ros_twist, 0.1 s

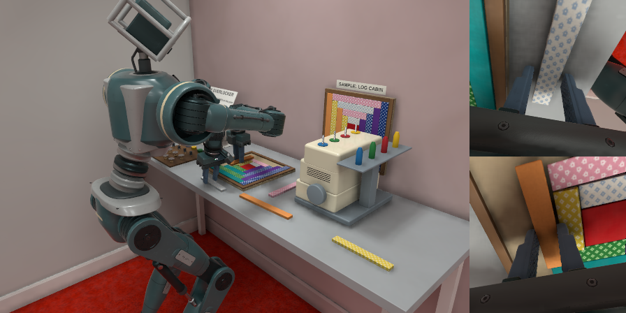R 437 50 35, 1 -1 -100, -2 -100 1, 23. L 247 -3 18, 1 23 -97, -100 4 0, 34. Base. Camera -467 -1073 610, 57 73 -36, 78 -63 -3

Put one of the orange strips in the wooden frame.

right_twist: {linear: {x: -0.003, y: 0.000, z: -0.004}, angular: {x: 0.00, y: 0.00, z: 0.00}}
right_gripper: {position: 0.000}
left_twist: {linear: {x: 0.000, y: 0.000, z: 0.000}, angular: {x: 0.00, y: 0.00, z: 0.00}}
left_gripper: {position: 0.034}
cmd_vel: {linear: {x: 0.000, y: 0.000}, angular: {z: 0.00}}
